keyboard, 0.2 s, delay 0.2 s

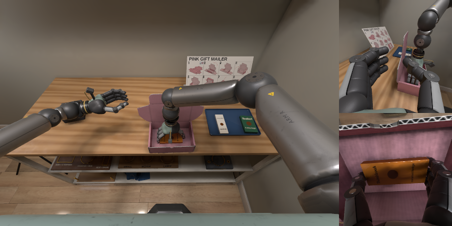R 9 699 387, 1 100 0, -100 1 -4, 126, tips 0 -73 145, 23 70 147, 0 70 147, -23 70 147. L -212 469 454, 96 0 29, 29 1 -96, 30, tips 0 25 145, 23 -23 147, 0 -23 147, -23 -23 147. Base. Camera 725, 0 78 63, 100 0 0

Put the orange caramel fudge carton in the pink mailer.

R> thumb 0 -2 0 index 0 1 0 middle 0 1 0 ring 0 1 0
